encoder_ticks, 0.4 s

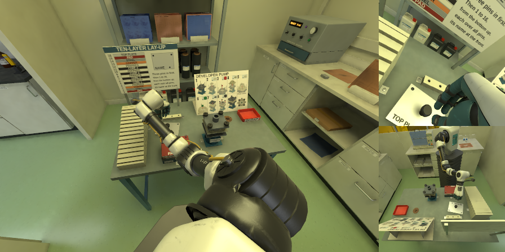R joints 32 18 81 -12 -87 45, 554 -441 161, 0 0 -100, 60 -80 0, 7, tips 15 36 125, 21 58 126, 4 58 125, -13 58 122, -28 61 110. Torso joints 441. Base. Head -52 46. Camera 44 -73 705, 43 -54 -72, -78 -62 0
2410,2248,2965,1913,1056,2563,7,15,36,125,21,58,126,4,58,125,-13,58,122,-28,61,110,441,0,0,2048,1460,2569

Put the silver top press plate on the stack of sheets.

2412,2246,2962,1914,1057,2563,8,15,35,125,21,58,126,4,57,125,-12,58,122,-28,61,110,442,2,-6,2029,1461,2569
